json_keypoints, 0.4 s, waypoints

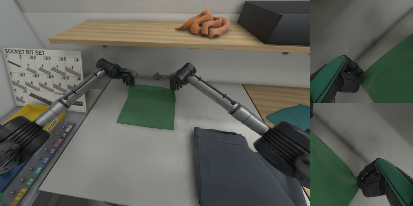R 673 -4 870, 14 2 -99, 98 14 14, 0, tips 18 48 121, 20 61 126, 3 51 123, -12 51 122, -28 53 109. L 680 229 872, 14 -2 -99, -98 15 -14, 0, tips 15 -55 118, 20 -58 126, 3 -54 124, -13 -50 122, -28 -53 109. Base. Head 8 38. Camera 139 12 1297, 70 11 -71, 14 -99 -2
{"right": {"points": [655.7, -6.2, 988.7, 663.1, -5.2, 868.6, 682.7, -2.4, 871.5], "thumb": [17.7, 47.7, 120.6], "index": [20.0, 60.6, 126.1], "middle": [3.1, 51.4, 123.0], "ring": [-12.4, 50.9, 121.9], "little": [-27.8, 53.1, 109.5]}, "left": {"points": [663.2, 230.7, 990.5, 670.1, 230.4, 870.3, 689.7, 227.3, 873.1], "thumb": [14.8, -55.0, 117.9], "index": [19.5, -57.8, 125.7], "middle": [3.3, -53.7, 123.9], "ring": [-12.7, -50.3, 121.9], "little": [-28.0, -52.7, 109.3]}, "base": [0.0, 0.0, 0.000], "head": [0.140, 0.663]}

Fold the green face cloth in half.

{"right": {"points": [656.9, -6.2, 987.4, 663.6, -5.3, 867.2, 683.2, -2.4, 869.9], "thumb": [20.6, 73.5, 105.0], "index": [20.0, 35.6, 115.1], "middle": [4.2, 45.2, 120.3], "ring": [-12.4, 51.4, 121.9], "little": [-27.8, 53.0, 109.5]}, "left": {"points": [664.3, 230.7, 989.2, 670.4, 230.1, 869.0, 690.0, 227.0, 871.6], "thumb": [19.2, -74.0, 105.9], "index": [19.5, -34.3, 115.3], "middle": [4.6, -46.7, 120.6], "ring": [-12.7, -50.2, 121.9], "little": [-27.9, -52.7, 109.3]}}
